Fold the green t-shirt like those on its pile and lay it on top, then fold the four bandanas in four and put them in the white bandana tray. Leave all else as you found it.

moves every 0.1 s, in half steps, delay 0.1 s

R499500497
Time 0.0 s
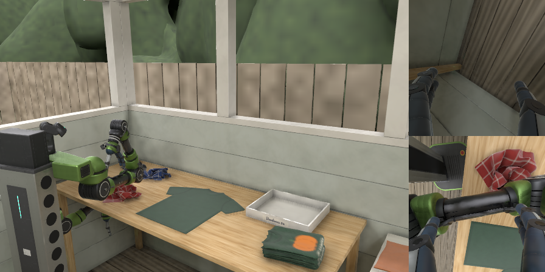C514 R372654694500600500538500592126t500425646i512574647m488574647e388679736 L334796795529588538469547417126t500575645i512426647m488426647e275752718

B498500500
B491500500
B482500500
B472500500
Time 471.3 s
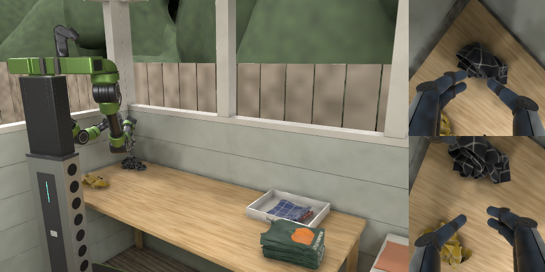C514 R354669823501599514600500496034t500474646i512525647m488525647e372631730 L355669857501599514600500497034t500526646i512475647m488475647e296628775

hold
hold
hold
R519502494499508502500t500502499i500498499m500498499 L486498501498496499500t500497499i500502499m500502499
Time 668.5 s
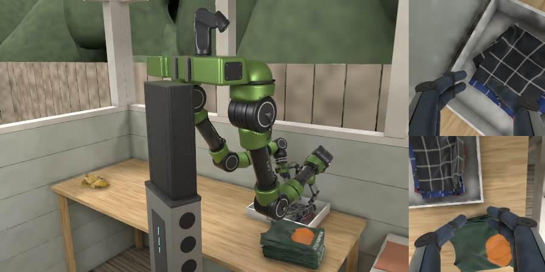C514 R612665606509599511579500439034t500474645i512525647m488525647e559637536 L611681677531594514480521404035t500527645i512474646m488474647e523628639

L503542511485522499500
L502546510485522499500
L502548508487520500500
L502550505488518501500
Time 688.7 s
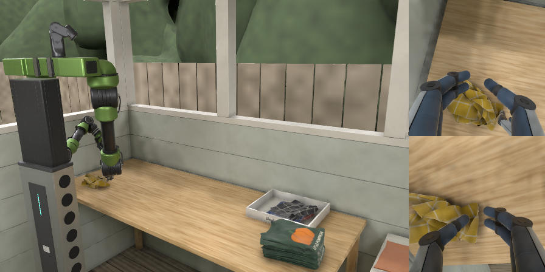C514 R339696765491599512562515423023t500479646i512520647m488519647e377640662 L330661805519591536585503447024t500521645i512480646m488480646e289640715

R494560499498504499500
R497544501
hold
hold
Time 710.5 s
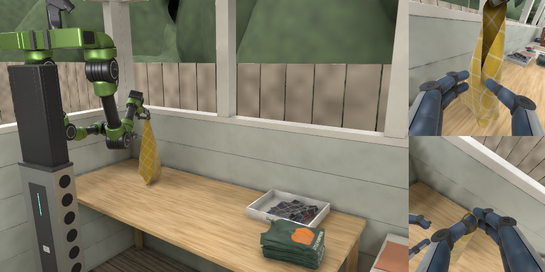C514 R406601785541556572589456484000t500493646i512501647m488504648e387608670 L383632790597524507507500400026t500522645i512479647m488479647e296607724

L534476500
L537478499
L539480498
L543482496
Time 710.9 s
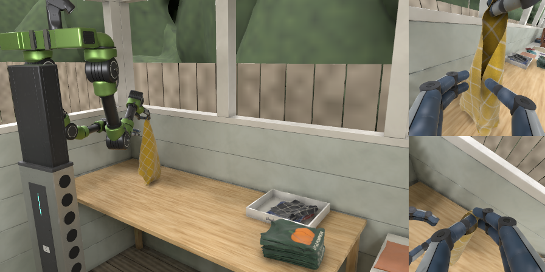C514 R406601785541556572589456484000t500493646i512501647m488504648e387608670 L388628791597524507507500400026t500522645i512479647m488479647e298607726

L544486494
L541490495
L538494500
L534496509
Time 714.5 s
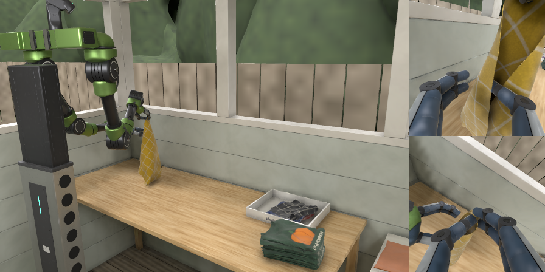C514 R406601785541556572589456484000t500493646i512501647m488504648e387608670 L402633796597524507507500400026t500522645i512479647m488479647e306601736

L495550502501498503500
L493554501
L491556500499496506500
L489558499499494506500
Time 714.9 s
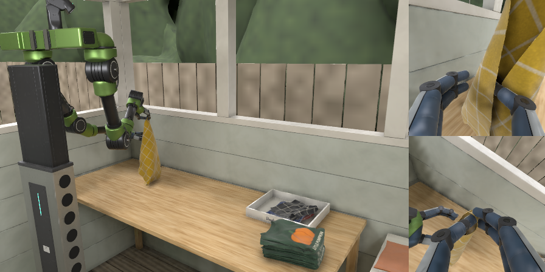C514 R406601785541556572589456484000t500493646i512501647m488504648e387608670 L402639797597525508508500400026t500522645i512479647m488479647e307601737

L488558496498494508500
L488558496500494509500
L488558496500494509500
L488556496500494509500
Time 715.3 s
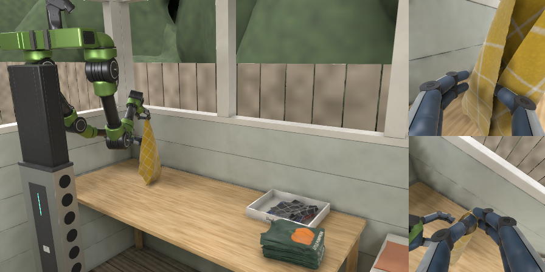C514 R406601785541556572589456484000t500493646i512501647m488504648e387608670 L400648796595529511511500401026t500522645i512479647m488479647e307600738

L488554496498494508500
L488550496499494506500
L488548496499494506500
L489544499501494507500
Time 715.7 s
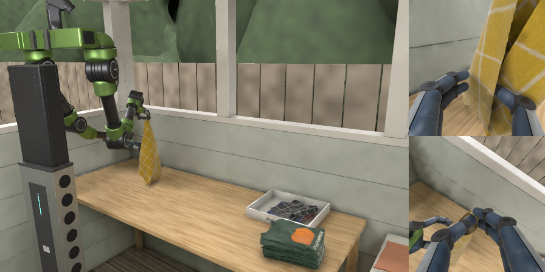C514 R406601785541556572589456484000t500493646i512501647m488504648e387608670 L399658796593533514515500401026t500522645i512479647m488479647e307600738

L489540499501494507500
L492536498499496506500
L492534498499496506500
L495524497
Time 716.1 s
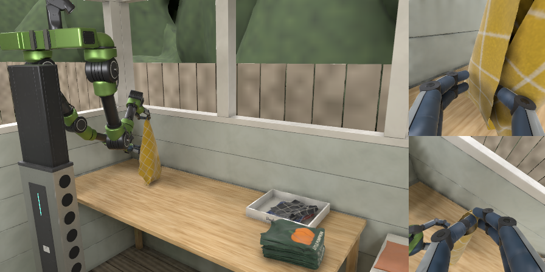C514 R406601785541556572589456484000t500493646i512501647m488504648e387608670 L397663796592536516517500401026t500522645i512479647m488479647e307600739

hold
hold
hold
L498502499
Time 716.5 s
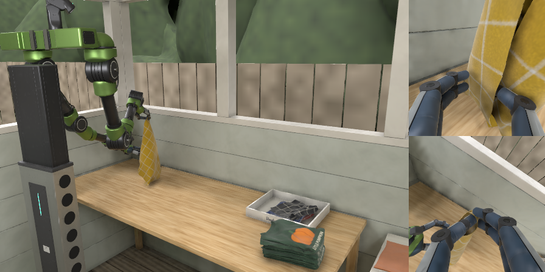C514 R406601785541556572589456484000t500493646i512501647m488504648e387608670 L397665796591537517518500402026t500522645i512479647m488479647e308599739

hold
hold
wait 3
L496506498499498502500
L495512497498496504500
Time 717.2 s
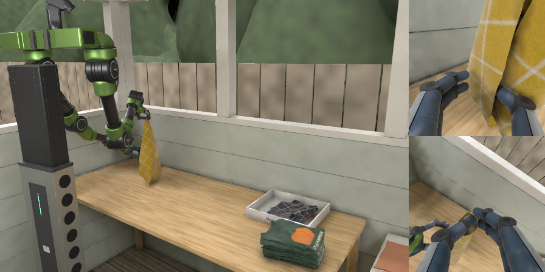C514 R406601785541556572589456484000t500493646i512501647m488504648e387608670 L397665796591537517518500402026t500522645i512479647m488479647e308599739

L493520496499494506500
L493522496499492506500
L491526495499490506500
L490528493498490508500
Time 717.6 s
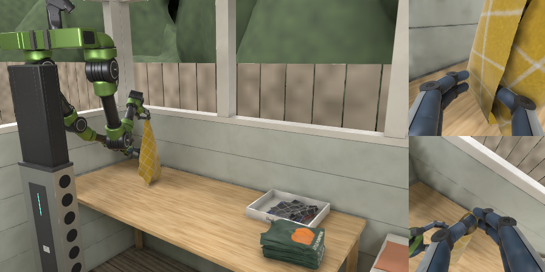C514 R406601785541556572589456484000t500493646i512501647m488504648e387608670 L396667796590540519520500402026t500522645i512479647m488479647e307600738

L490532490498488508500
L490534490497488510500
L488536489497488510500
L487536491497488510500
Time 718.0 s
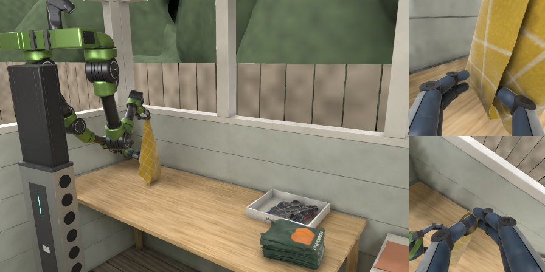C514 R406601785541556572589456484000t500493646i512501647m488504648e387608670 L395672795587544523526500403026t500522645i512479647m488479647e306602735

L488538489497488510500
L488536489497488510500
L488532489498490508500
L488530489498490508500
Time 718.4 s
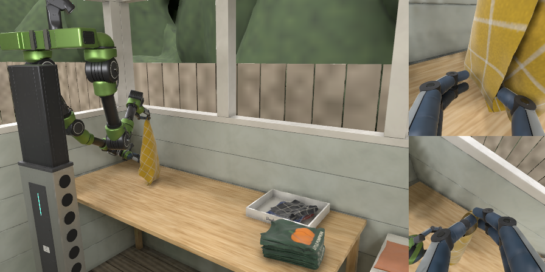C514 R406601785541556572589456484000t500493646i512501647m488504648e387608670 L393678793583549528532500405026t500522645i512479647m488479647e305603732

L490528490499492506500
L490524493499492506500
L492518494
hold
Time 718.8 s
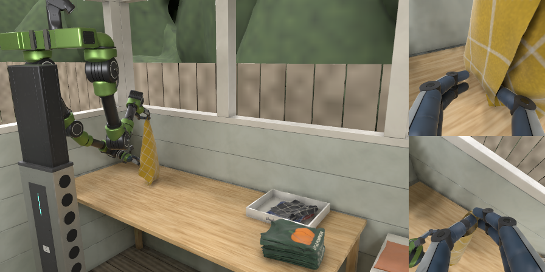C514 R406601785541556572589456484000t500493646i512501647m488504648e387608670 L392682792579552532537500407026t500522645i512479647m488479647e304604730

hold
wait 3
Lt500499500i500501500m500502500
Lt500495500i500506500m500506500
hold
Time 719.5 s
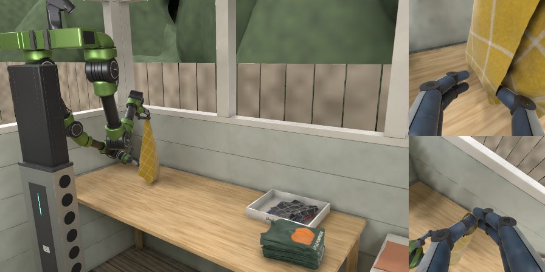C514 R406601785541556572589456484000t500493646i512501647m488504648e387608670 L391683791578553532538500407025t500522645i512479647m488480647e304605729

Lt500495500i500506500m500506500
Lt500495500i500506500m500506500
Lt500495500i500506500m500506500
Lt500495500i500506500m500506500
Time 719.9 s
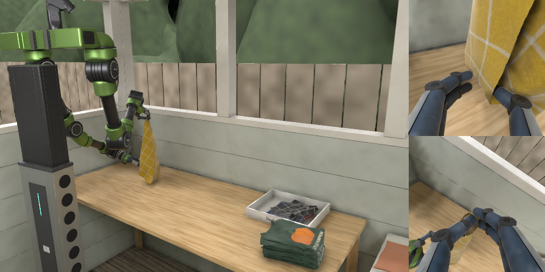C514 R406601785541556572589456484000t500493646i512501647m488504648e387608670 L391683791578553532538500407012t500515645i512486647m488487647e304605729

Lt500495500i500506500m500506500
Lt500495500i500506500m500506500
Lt500495500i500506500m500506500
Lt500495500i500506499m500506499
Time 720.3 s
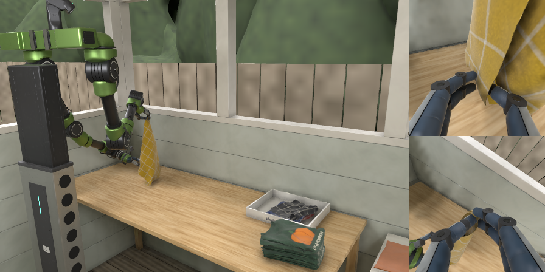C514 R406601785541556572589456484000t500493646i512501647m488504648e387608670 L391683791578553532538500407000t500510646i512492647m488493647e304605729

Lt500494500i500506499m500506499
Lt500497499i500503499m500504498
Lt500494497i500506498m500507497
Lt500490495i500509496m500510496
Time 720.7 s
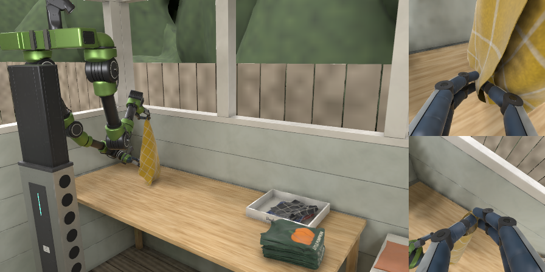C514 R406601785541556572589456484000t500493646i512501647m488504648e387608670 L391683791578553532538500407000t500508647i512495648m488495648e304605729

Lt500488495i500510496m500511496
hold
hold
hold
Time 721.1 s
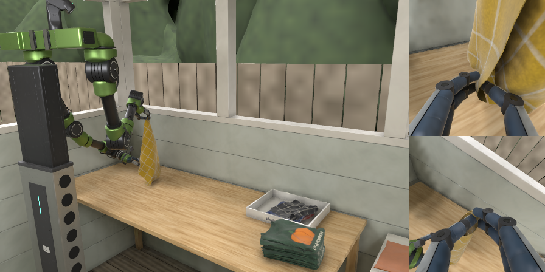C514 R406601785541556572589456484000t500493646i512501647m488504648e387608670 L391683791578553532538500407000t500509647i512497647m488496648e304605729

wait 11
R503500495 L493492501500498500500
R508500489 L486484504501498503500
R511500483499502502500 L481476506503498504500
R512500481 L478472507504498505500
R512500481497502501500 L477472506504496505500
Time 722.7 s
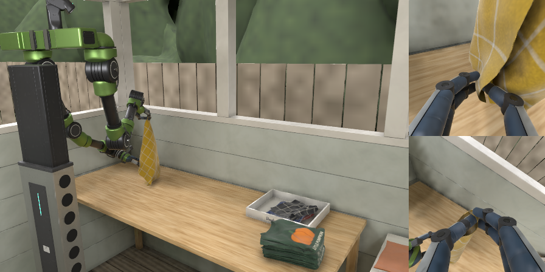C514 R407601784541556572589456484000t500493646i512501647m488504648e387608669 L390681792578554533539501408000t500509647i512497647m488496648e302606727

R515500481 L477470506504496505500
R515500481497502501500 L477468506504496505500
R516502479497504501500 L477466506506496506500
R514502478 L475464505506496506500
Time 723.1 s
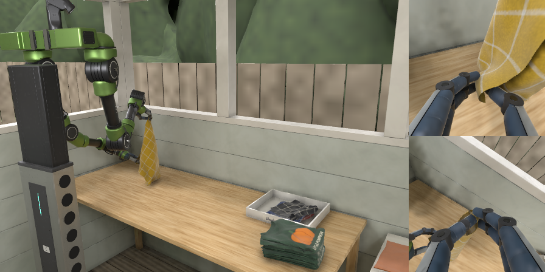C514 R409601781541557571589457484000t500493646i512501647m488504648e387608668 L386677793576555536540504409000t500509647i512497647m488496648e299608722

R515502476497504501500 L475462505506496506500
R516500474 L475460505506496506500
R519500474497502501500 L475458505505496507500
R519500474497502501500 L473456504505496507500
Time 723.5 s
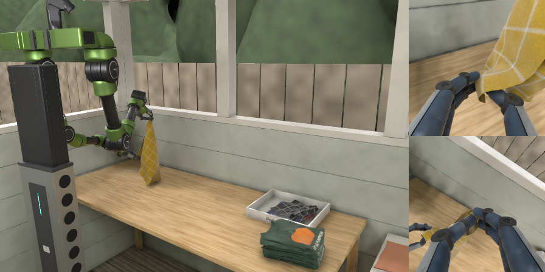C514 R412601778542558570589457482000t500493646i512501647m488504648e387609666 L383671794573556539542508410000t500509647i512497647m488496648e296609717

R518502471496504503500 L473452504505494507500
R519504469 L474450502505494507500
R517506468498504504500 L474448502505494507500
R518506466498504504500 L472446501504496509500
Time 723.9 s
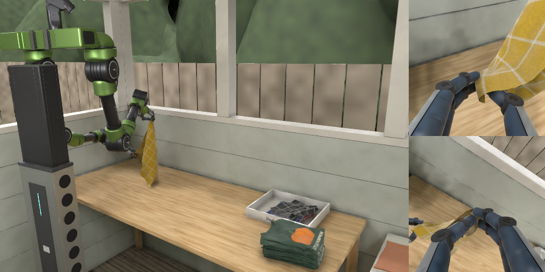C514 R415601774542560568589458482000t500493646i512502647m488504648e388609664 L379663795570558542544513411000t500509647i512497647m488496648e293610712

R518506466498504504500 L473444499504496509500
R518508466495504504500 L471444498504494509500
R519508465495504504500 L473442499504494509500
R519508465495504504500 L473440499504494509500
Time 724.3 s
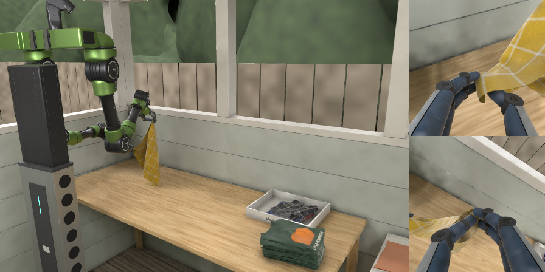C514 R418602768542562566589460481000t500493646i512502647m488504648e388610660 L374654795565560546546517413000t500509647i512497647m488496648e290611707

R517508464496504503500 L474440498504494509500
R516510465496504503500 L477440497504494509500
R514510465496504503500 L479440498504494509500
R514510465498504504500 L481442497504496509500
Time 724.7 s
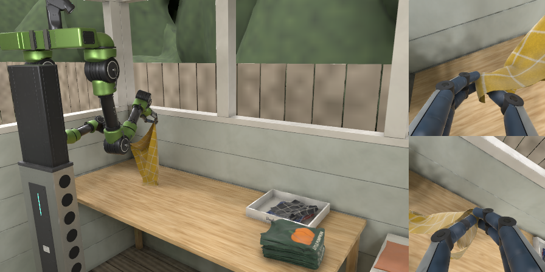C514 R421603762542564564590461480000t500493646i512502647m488504648e387610657 L370644794560563549547521415000t500509647i512497647m488496648e289611705

R514510465498506504500 L483444498504496509500
R513510466498506504500 L485444499502496508500
R512508468496506503500 L485444499502494510500
R511508470495504504500 L488446498502494510500
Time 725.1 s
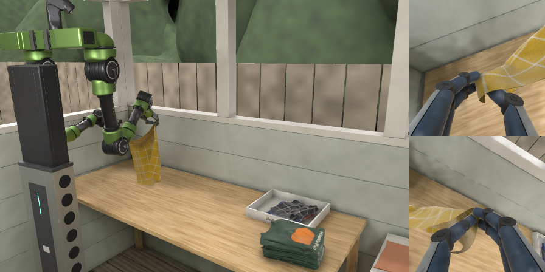C514 R424605757543565562590463477000t500493646i512502647m488504648e386611654 L367635794556564552548525416000t500508646i512497647m488496648e289611705

R510510469495504504500 L488448498502496510500
R509510471 L490452497500496509500
R509510471498504504500 L489452499501496507500
R508508472498504504500 L491454500501496507500
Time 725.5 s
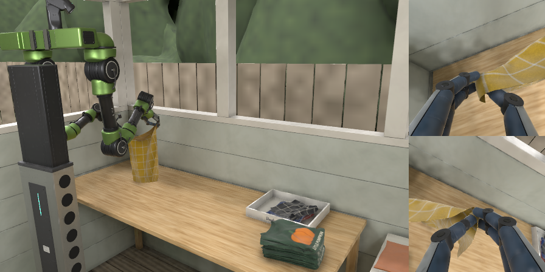C514 R426606752543568560590464476000t500493646i512502647m488504648e386611651 L366627794551567554549528418000t500508646i512497647m488496648e290611706

R507508474498506504500 L491456500501496507500
R506508476 L491458500501496507500
R506508476496504503500 L492460498501496507500
R505508478 L495462497501498507500
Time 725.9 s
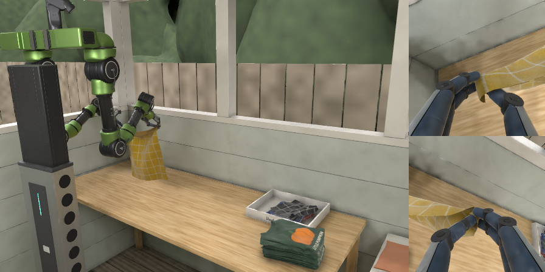C514 R427607748543569558590466474000t500493646i512502647m488504648e385611649 L364620794548569555550531419000t500508646i512497647m488496648e291611708

R505508478498504504500 L494464499501498507500
R505508478 L496464500
R504508480499504502500 L496466498500498504500
L496476498500498504500
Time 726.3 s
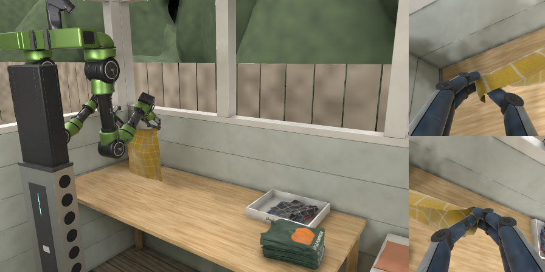C514 R428608745543570557590467473000t500493646i512502647m488504648e384611647 L364615793545570556549532419000t500508646i512497647m488496648e292611710

hold
hold
hold
hold
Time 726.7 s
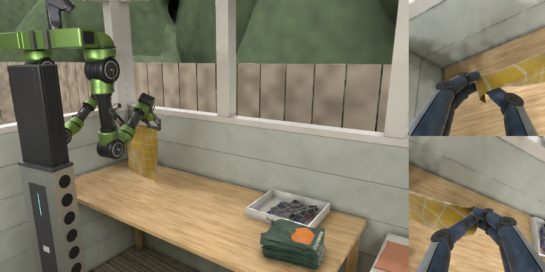C514 R428609743543570556590467473000t500493646i512502647m488504648e383611646 L363612793543571556549533420000t500508646i512497647m488496648e294610712

hold
hold
hold
hold
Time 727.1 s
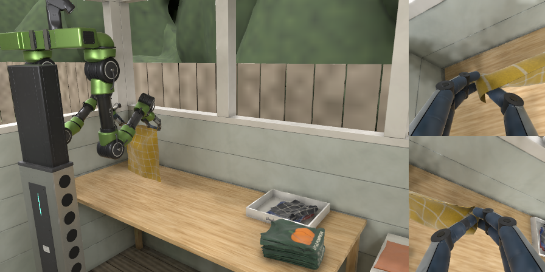C514 R428609743543570556590467473000t500493646i512502647m488504648e383611646 L363612793543571556549533420000t500508646i512497647m488496648e294610712

hold
hold
hold
hold
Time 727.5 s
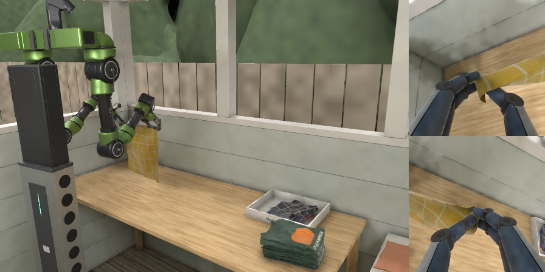C514 R428609743543570556590467473000t500493646i512502647m488504648e383611646 L363612793543571556549533420000t500508646i512497647m488496648e294610712

hold
hold
hold
hold
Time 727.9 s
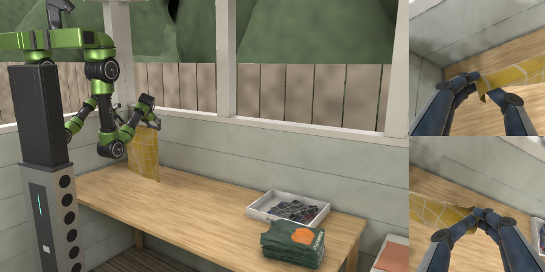C514 R428609743543570556590467473000t500493646i512502647m488504648e383611646 L363612793543571556549533420000t500508646i512497647m488496648e294610712

hold
hold
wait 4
R501514498498498499500 L496516503
R505528496 L495530504502502501500
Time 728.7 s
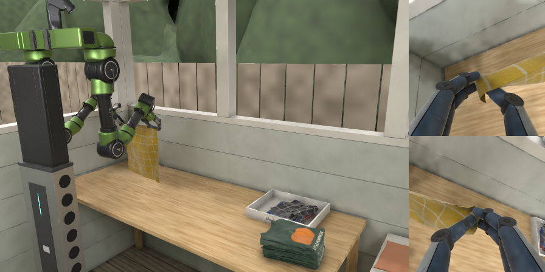C514 R428609743543570556590467473000t500493646i512502647m488504648e383611646 L363612793543571556549533420000t500508646i512497647m488496648e293610712

R506540497496496498500 L494542506504504502500
R505546498497496496500 L494546506503504504500
R508546506496494495500 L500548509503506504500
R511548513497494494500 L505550512504506505500
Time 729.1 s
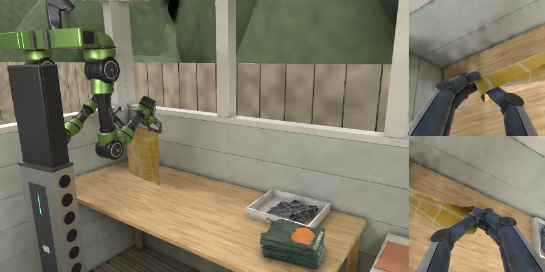C514 R429614743543571556590465475000t500493646i512502647m488504648e382611644 L363618794543571556548535419000t500509647i512497647m488496648e292611710

R517546523495492493500 L512550520504506505500m500510495
R523546528495492493500 L518548525504506505500
R527542535493490492500 L523546533503508506500
R530544538493490492500 L529546540505508507500
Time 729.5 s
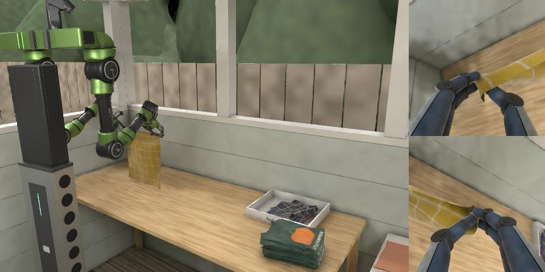C514 R432621746543571556590462479000t500493646i512502647m488504648e382611645 L365625797543571556544538419000t500508646i512497647m488496648e293610710

R533544545493488492500 L533546545505510507500
R535544546492488489500 L534546547507510508500
R538544547492488489500 L537546549507512508500
R537546549490486488500 L536548551507512508500
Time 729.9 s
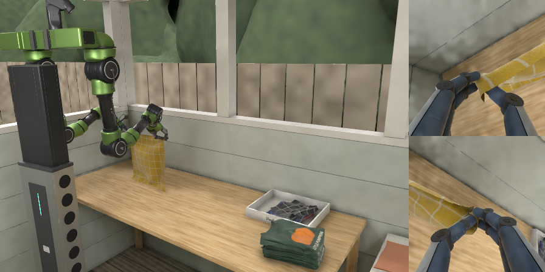C514 R438629754543571556589456488000t500493646i512501647m488504648e387611652 L371633805543571556537543417000t500508646i512497647m488496648e297609717

R537548549490486488500 L538550552507510508500
R537552549488484489500 L538550552506510510500
R536554546488484489500 L536552551504510509500
R536554546488484489500 L535552550504510509500
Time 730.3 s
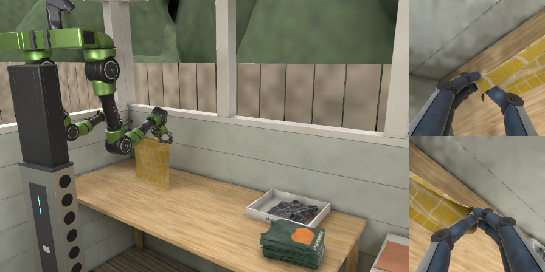C514 R443635761542571556587451496000t500493646i512501647m488504648e390610657 L376640812543571556531546417000t500508646i512497647m488496648e301607722

R535554546490486490500 L534554547504510509500
R533552545491488491500 L532554546504510509500
R531552539490488493500 L531554544504510509500
R528552537490488493500 L529552540504508509500
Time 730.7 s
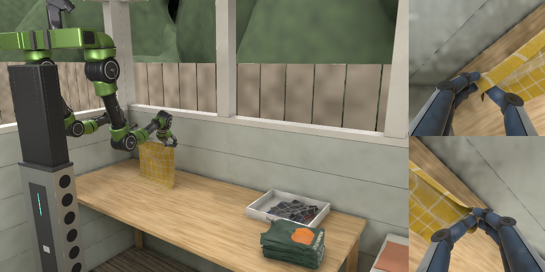C514 R449644768542572555585447505000t500493646i512501647m488504648e395608665 L382648819543572555524549416000t500508646i512497647m488496648e306604730

R525550534490490493500 L526552536502508508500
R523550530492490494500 L523550533502508508500
R520548526494492494500 L518548530502508508500
R518546521494492494500 L515546526503508506500
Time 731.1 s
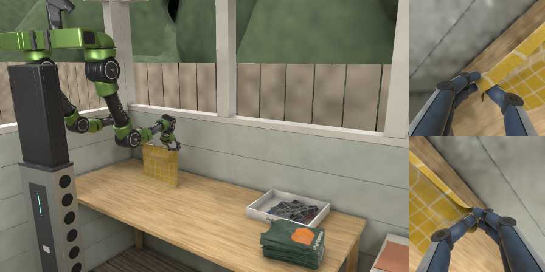C514 R453651774541573554582444513000t500493646i512501647m488504648e399606671 L386656824542573554518552416000t500508646i512497647m488496648e311600737

R516546517494492494500 L512546520503508506500
R512544515494492494500 L511546517503508506500
R510544515493494496500 L509544516502508508500
R508540511495494497500 L506540514503508506500
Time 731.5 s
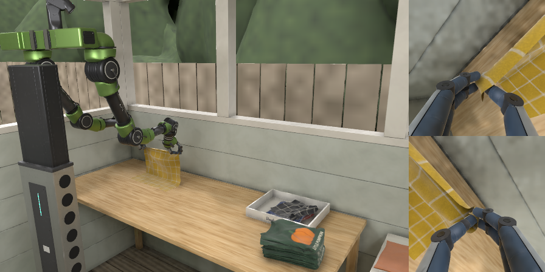C514 R455659777541574554580443518000t500493646i512501647m488504648e402603677 L389664828541574553512554417000t500508646i512498647m488496648e316594743

R505530507 L503528511502506505500
hold
L499506502
hold
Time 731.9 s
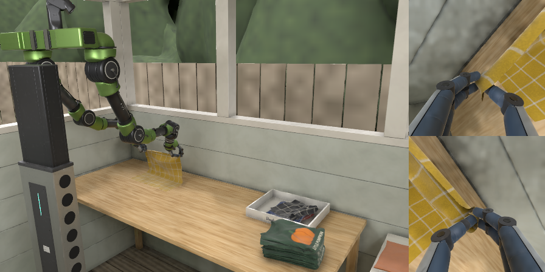C514 R456663778540575553579443521000t500493646i512501647m488504648e403602679 L390668829541574553508555417000t500508646i512498647m488496648e318592746

L497500501
hold
hold
hold
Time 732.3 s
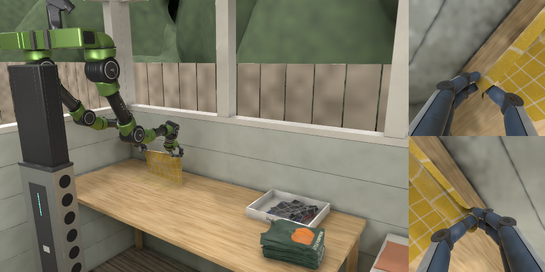C514 R456663778540575553579443521000t500493646i512501647m488504648e403602679 L390668829541574553508555417000t500508646i512498647m488496648e319592747

R499500497
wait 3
R496508491499500497500 L498508499
R492516485 L499516497500502500500
R489524478 L499524493
R487528477498498499500 L498528492500504500500
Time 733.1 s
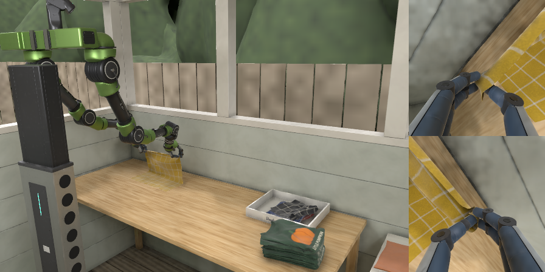C514 R456665777540574553579442521000t500493646i512501647m488504648e402603678 L390670829541574552507555417000t500508646i512498647m488496648e319591747

R486530475498498499500 L497530489501504498500
R485532474497498496500 L497532489501504498500
R481534472497498496500 L495534488500504500500
R479536471497496496500 L492534485502504501500
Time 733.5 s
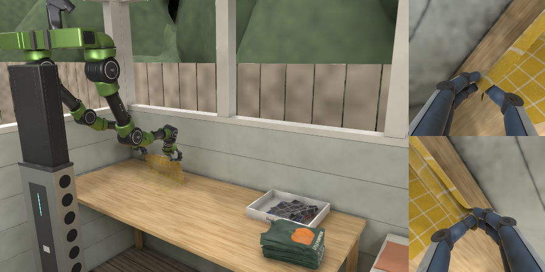C514 R454669774540574553578442522000t500494646i512501647m488504648e401604676 L390674827542574552506555417000t500508646i512498647m488496648e320591747

R477538467 L490534481502506501500
R477540467497496496500 L485536476502506501500
R475542466497496496500 L482538475502506501500
R474544464497496496500 L481540472501506503500
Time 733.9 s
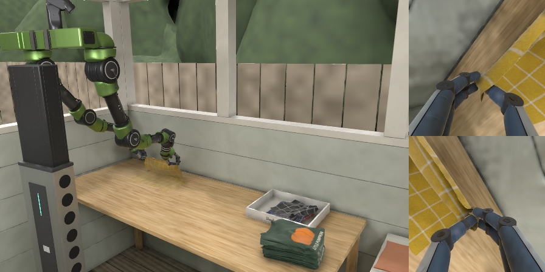C514 R450676768541575553576441525000t500494646i512501647m488504648e398606671 L389680824544574551503556417000t500508646i512497647m488496648e319591747

R474546464497496496500 L479540471503506504500
R473546461497496496500 L480538469503506504500
R473546461497494496500 L478540468503506504500
R474548459497494496500 L478540465503506504500
